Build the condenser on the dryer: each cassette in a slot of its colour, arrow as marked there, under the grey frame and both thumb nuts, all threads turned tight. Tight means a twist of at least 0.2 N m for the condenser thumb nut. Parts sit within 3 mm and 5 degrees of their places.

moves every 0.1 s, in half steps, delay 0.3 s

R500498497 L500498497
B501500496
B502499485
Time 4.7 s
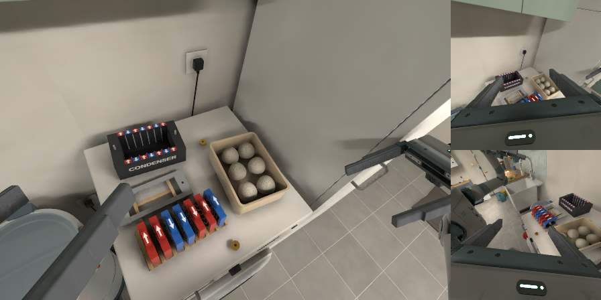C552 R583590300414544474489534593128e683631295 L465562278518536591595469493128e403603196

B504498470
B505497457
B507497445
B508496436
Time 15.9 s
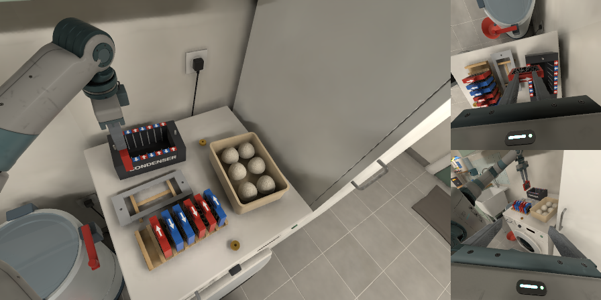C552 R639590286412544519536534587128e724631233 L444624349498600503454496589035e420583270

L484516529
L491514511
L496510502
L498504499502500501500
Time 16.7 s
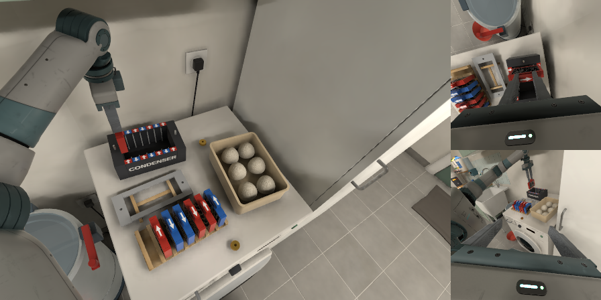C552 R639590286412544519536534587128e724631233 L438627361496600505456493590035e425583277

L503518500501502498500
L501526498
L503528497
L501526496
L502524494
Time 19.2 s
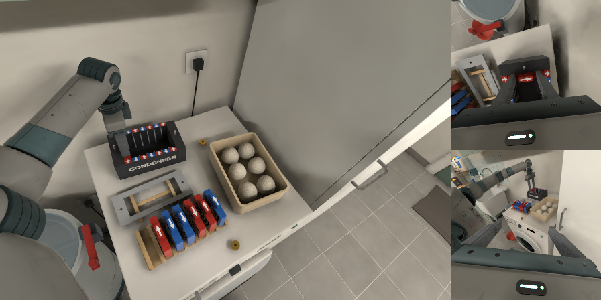C552 R639590286412544519536534587128e724631233 L438654361499600500456499590056e425595277

L501458496
L511434486
L526426472500498500500
L549442447
L569466425500496500500
L586486407498494499500e469500459
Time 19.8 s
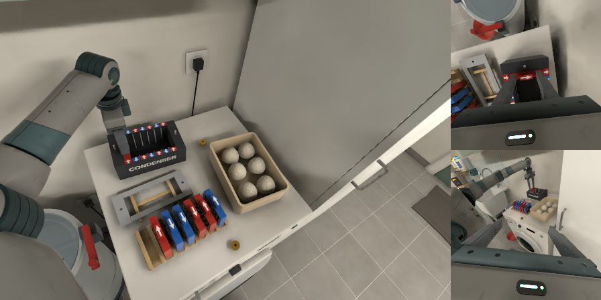C552 R639590287412544519536535587128e724631233 L439649361499600500456499590056e425593277

L593496398498494499500e468500456
L599498395500494497500
L601500391500494497500
L601500391498494499500
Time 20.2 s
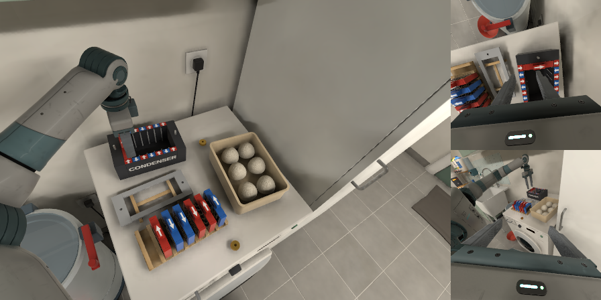C552 R639590286412544519536534587128e724631233 L450642349499600501454499589056e419591270

L601500391497494497500
L600500393497494497500
L600500393497492497500
L600500393
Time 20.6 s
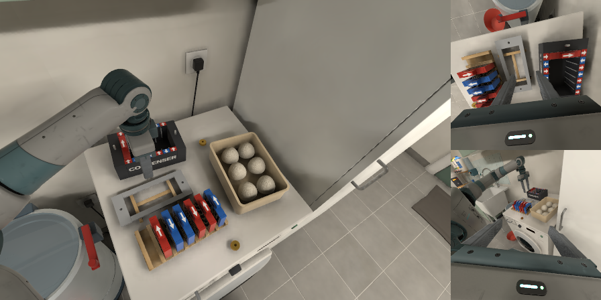C552 R639590286412544519536534587128e724631233 L466642333499600501451498587056e416591265

L597500396498494499500e510494516
L587502409500494497500e512494517
L572504424e512492517
L546512450e510500513
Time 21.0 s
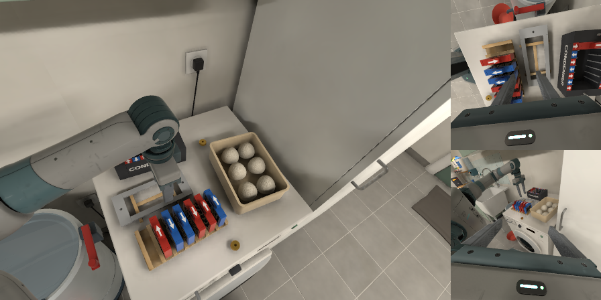C552 R639590286412544519536534587128e724630233 L479642318499600501448499586056e416592265

L526516472
L511516486
L503510493
L501506496
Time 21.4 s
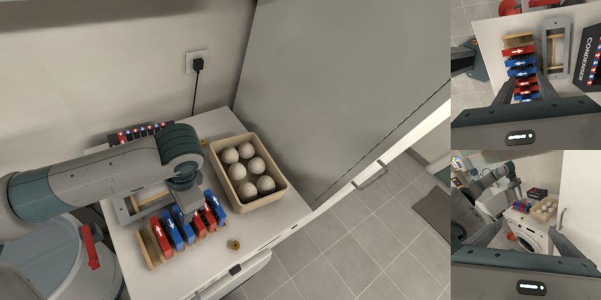C552 R639590286412544519536534587128e724631233 L491643306499600501446499584056e417591267

hold
hold
L498498499
hold
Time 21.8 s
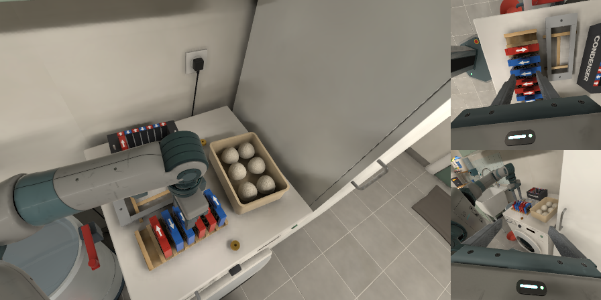C552 R639590287412544519536535587128e724630233 L493645304500600500446500584056e417591267

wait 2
L498506499500498500500
L497514497
L497530497
L497542497
